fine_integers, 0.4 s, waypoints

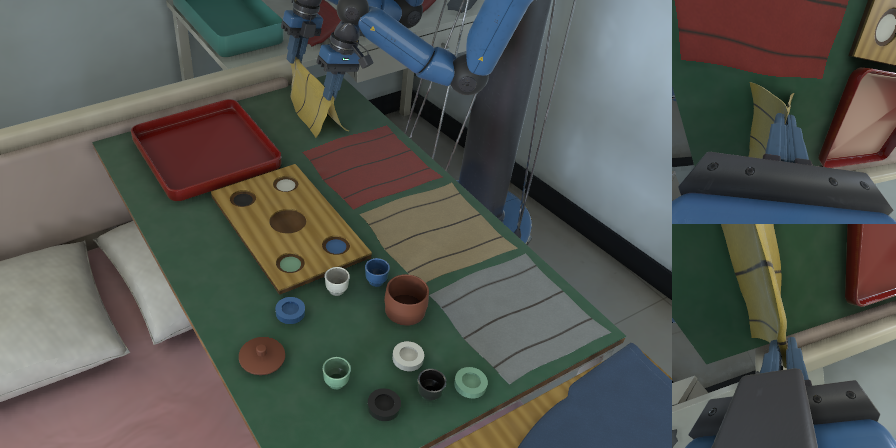R 430 -228 110, 25 0 -97, 97 -1 25, 12. L 431 -24 111, 25 -1 -97, 97 -1 25, 3. Base. Camera 1183 1352 1097, -36 -64 -67, -88 48 2
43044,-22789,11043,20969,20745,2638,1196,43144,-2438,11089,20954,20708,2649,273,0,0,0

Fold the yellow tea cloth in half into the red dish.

45859,-22315,13916,20194,20286,3682,609,45845,-1867,14000,20180,20247,3662,440,-13,-2,4
